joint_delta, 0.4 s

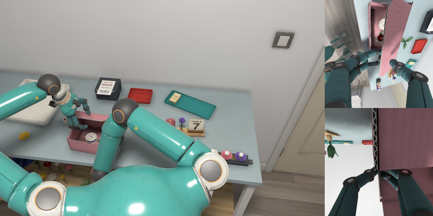R joints 139 -8 -128 101 63 -101 72, 484 38 114, 94 -31 -13, 30 95 -3, 0, tips 0 -8 144, 12 7 147, -12 7 146. L joints 123 80 -81 115 -66 72 37, 460 142 252, 14 -31 -94, 88 -39 26, 48, tips 0 33 145, 12 -31 147, -12 -31 147. Torso joints 426. Base. Camera -336 1 1068, 68 -15 -71, -22 -97 0

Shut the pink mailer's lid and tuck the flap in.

R500500500500500501500500t500514493i500486493m500489495 L569366483358496640522506t500502500i500497500m500497500
